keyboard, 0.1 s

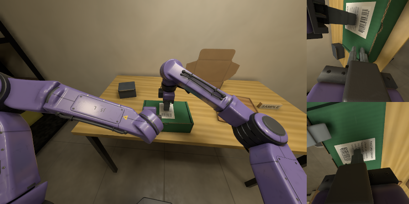R 70 372 397, 0 100 3, 6 -3 100, 0. L -10 367 338, 4 63 77, -3 78 -63, 13. Base. Head 9 40. Camera 461, 0 64 77, 100 0 0

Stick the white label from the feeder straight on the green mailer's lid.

-
